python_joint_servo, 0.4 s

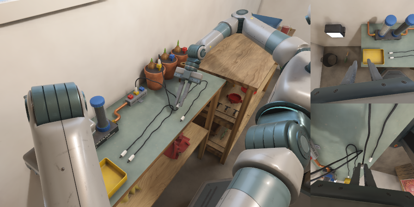R joints 97 40 -106 122 -78 40 -26, 478 -8 71, -8 62 -78, -99 -17 -3, 13. L joints 136 90 -106 116 -87 102 -147, 454 565 249, 31 4 -95, 14 -99 0, 39. Torso joints 655. Base. Camera 123 639 691, 47 -60 -65, -79 -61 0
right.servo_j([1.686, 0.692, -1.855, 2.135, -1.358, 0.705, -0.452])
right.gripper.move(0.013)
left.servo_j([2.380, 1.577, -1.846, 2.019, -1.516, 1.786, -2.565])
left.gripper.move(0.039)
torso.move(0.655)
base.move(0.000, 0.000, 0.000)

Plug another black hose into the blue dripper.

right.servo_j([1.912, 0.630, -1.841, 2.165, -1.310, 0.994, -0.466])
right.gripper.move(0.000)
